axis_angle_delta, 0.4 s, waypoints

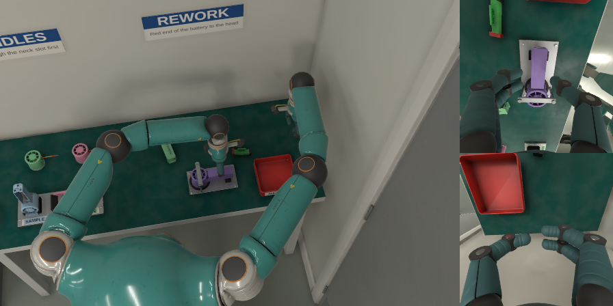R 641 -352 946, -1 0 -100, 96 29 -1, 15, tips 0 -17 129, 12 15 130, -12 15 130. L 499 -120 895, 0 0 -100, -96 -28 0, 44, tips 0 31 146, 12 -30 146, -12 -30 146. Base. Camera -318 -262 2429, 49 6 -87, 12 -99 0

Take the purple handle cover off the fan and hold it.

right gripper: 1.5; thumb: 0.0 0.0 0.0; index: 0.0 0.0 0.0; middle: 0.0 0.0 0.0
left position: -0.3 -0.4 -3.5; rotation: 0.05 0.06 1.00 0.5; gripper: 4.4; thumb: 0.0 0.0 0.0; index: 0.0 -0.1 0.0; middle: 0.0 -0.1 0.0
